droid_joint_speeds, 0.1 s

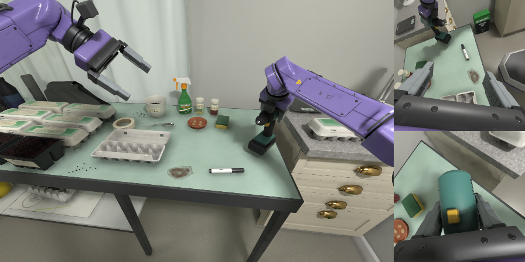R joints 119 24 74 61 55 100 46, 702 -221 191, 49 -24 -84, -63 -76 -15, 59. L joints 148 43 52 65 23 -108 120, 529 213 359, 9 -75 -65, -86 27 -43, 94. Torso joints 558. Camera 139 9 490, 81 9 -58, 11 -99 0

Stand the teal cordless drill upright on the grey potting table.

[-0.01, -0.21, 0.12, 0.14, 0.07, -0.05, 0.03, 0.47, 0.00, 0.00, 0.00, 0.00, 0.00, 0.00, 0.00, 0.00, 0.000]
